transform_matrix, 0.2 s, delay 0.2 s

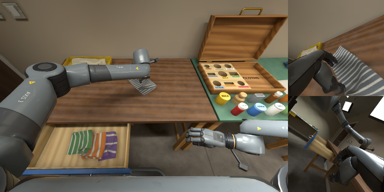R 286 -237 845, 16 53 -83, 23 80 56, 34, tips 17 21 124, 26 72 124, 6 72 124, -15 72 121. L 672 45 918, -5 -3 -100, -86 -50 6, 70, tips 17 -4 123, 27 -90 125, 6 -90 125, -16 -90 121. Base. Head 0 52. Camera 125 0 1414, 62 0 -79, 0 -100 0
right matrix: -0.959 0.234 0.163 0.286 0.285 0.797 0.533 -0.237 -0.005 0.557 -0.831 0.845; gripper: 0.034; thumb: 0.017 0.021 0.124; index: 0.026 0.072 0.124; middle: 0.006 0.072 0.124; ring: -0.015 0.072 0.121
left matrix: 0.500 -0.865 -0.047 0.672 -0.866 -0.499 -0.030 0.045 0.002 0.055 -0.998 0.918; gripper: 0.070; thumb: 0.017 -0.004 0.123; index: 0.027 -0.090 0.125; middle: 0.006 -0.090 0.125; ring: -0.016 -0.090 0.121
base: 0.000 0.000 0.000
head: 0.002 0.907

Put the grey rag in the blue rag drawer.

right matrix: -0.959 0.234 0.163 0.286 0.285 0.797 0.533 -0.237 -0.005 0.557 -0.830 0.845; thumb: 0.017 0.021 0.123
left matrix: 0.612 -0.791 0.003 0.702 -0.791 -0.612 -0.004 0.043 0.005 0.000 -1.000 0.895; thumb: 0.017 -0.003 0.123
head: 0.004 0.906
